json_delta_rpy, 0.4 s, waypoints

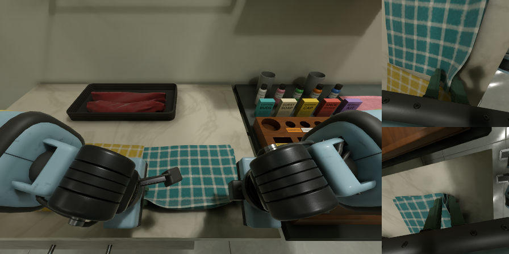R 384 -117 825, 31 0 -95, -95 1 -31, 16. L 384 112 824, 31 0 -95, -95 0 -31, 19. Base. Head 0 45. Camera 227 0 1206, 71 0 -71, 0 -100 0

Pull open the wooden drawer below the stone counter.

{"right": {"position": {"x": -15.1, "y": 0.1, "z": 1.5}, "rotation": {"roll": 0.0, "pitch": 5.9, "yaw": 0.0}, "grip": 0.21}, "left": {"position": {"x": -15.1, "y": -0.1, "z": 1.8}, "rotation": {"roll": 0.0, "pitch": 5.9, "yaw": 0.0}, "grip": 0.21}, "base": {"forward": 0.7, "left": 0.0, "turn_left": 0.0}}
